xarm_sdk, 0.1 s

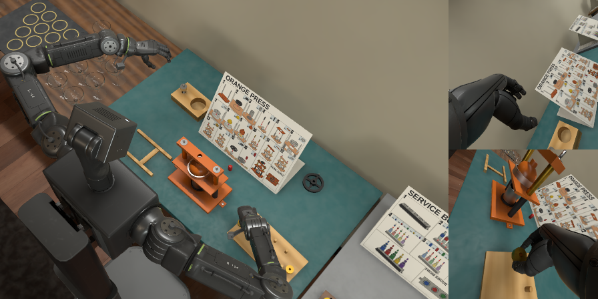R 414 -235 85, 1 0 -100, 61 79 1, 14, tips 12 20 104, 13 56 105, 6 37 53, -8 35 47, -18 34 43. L 560 312 377, 35 -25 -90, -74 52 -43, 48, tips 12 -9 105, 17 -70 106, 3 -70 106, -11 -70 102, -23 -72 92. Base. Camera -142 -567 1622, 41 32 -85, 68 -73 5
right.set_servo_cartesian([414.1, -235.3, 85.3, 179.7, 0.2, 142.4])
right.set_gripper_position(148)
right.move_thumb(12.5, 19.8, 104.2)
right.move_index(13.1, 55.5, 105.0)
right.move_middle(5.6, 37.3, 53.1)
right.move_ring(-8.1, 34.8, 47.4)
right.move_little(-18.1, 34.5, 43.0)
left.set_servo_cartesian([559.7, 311.9, 376.8, -154.6, 0.0, -125.1])
left.set_gripper_position(507)
left.move_thumb(12.4, -9.1, 104.5)
left.move_index(17.5, -69.9, 105.7)
left.move_middle(3.2, -69.8, 105.6)
left.move_ring(-10.6, -69.6, 102.3)
left.move_little(-23.1, -72.0, 91.9)
base.move(0.0, 0.0, 0.0)

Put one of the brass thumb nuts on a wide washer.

right.set_servo_cartesian([438.5, -211.6, 151.5, 179.7, 0.1, 142.6])
right.set_gripper_position(0)
right.move_thumb(13.6, 32.4, 101.3)
right.move_index(14.5, 44.5, 101.8)
right.move_middle(5.6, 37.4, 53.1)
right.move_ring(-8.9, 35.5, 46.7)
right.move_little(-18.0, 35.2, 42.3)
left.set_servo_cartesian([560.0, 312.4, 376.4, -154.7, 0.1, -125.1])
left.move_thumb(12.5, -9.3, 104.6)
left.move_index(17.5, -70.4, 105.7)
left.move_middle(3.2, -70.6, 105.6)
left.move_ring(-10.6, -70.4, 102.3)
left.move_little(-23.1, -72.0, 91.6)
base.move(0.0, 0.1, 0.0)
